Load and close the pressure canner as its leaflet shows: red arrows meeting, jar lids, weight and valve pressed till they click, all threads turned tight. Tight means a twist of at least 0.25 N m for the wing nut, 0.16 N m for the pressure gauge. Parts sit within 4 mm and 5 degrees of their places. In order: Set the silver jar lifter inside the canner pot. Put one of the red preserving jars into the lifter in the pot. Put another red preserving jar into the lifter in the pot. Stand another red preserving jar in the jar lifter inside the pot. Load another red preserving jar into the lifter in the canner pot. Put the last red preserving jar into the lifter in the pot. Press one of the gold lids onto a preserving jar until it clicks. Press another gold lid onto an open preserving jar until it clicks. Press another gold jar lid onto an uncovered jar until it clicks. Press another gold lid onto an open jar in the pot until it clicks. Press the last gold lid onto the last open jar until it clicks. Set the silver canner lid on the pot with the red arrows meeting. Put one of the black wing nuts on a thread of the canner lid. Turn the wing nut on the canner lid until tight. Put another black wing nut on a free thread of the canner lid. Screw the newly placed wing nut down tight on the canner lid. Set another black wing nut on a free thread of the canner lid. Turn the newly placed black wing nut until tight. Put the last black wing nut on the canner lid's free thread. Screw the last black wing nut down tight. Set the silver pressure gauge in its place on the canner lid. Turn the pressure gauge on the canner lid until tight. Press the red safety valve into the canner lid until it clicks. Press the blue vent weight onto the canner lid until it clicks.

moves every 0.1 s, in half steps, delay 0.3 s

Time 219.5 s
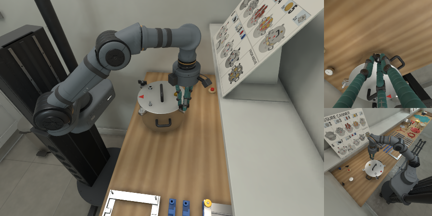C546 R519638388500600500507500400023e463562370

hold
R498500502500492500500
R500500502500460500500
R500500500500426500500
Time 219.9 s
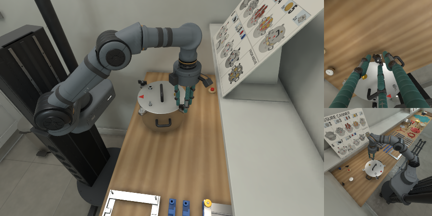C546 R520637387501600500506500400049e463562370

R500500500500412500500
R500500500500410500500
R500500500500410500500
R500500500500410500500
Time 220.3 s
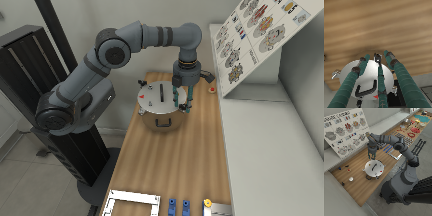C546 R519637388500600500543500410053e463561370

R500500500500410500500e500498500
R500500502500410500500
R500500502500410500500
R500500500500410500500
